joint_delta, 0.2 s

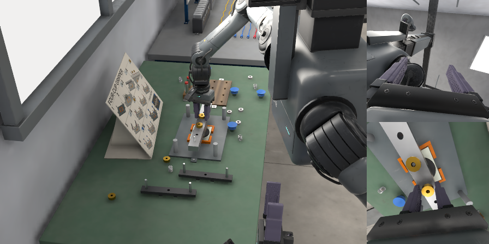R joints 29 91 -79 82 -41 7 -155, 233 -669 85, 0 0 -100, 86 -51 0, 34. L joints -42 8 16 133 7 95 24, 176 293 515, -10 -30 95, 20 93 32, 94. Torso joints 607. Base. Camera 378 992 1191, -3 -83 -56, -100 7 -4

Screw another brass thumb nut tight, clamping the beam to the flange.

R499500501500500500476466 B500500500
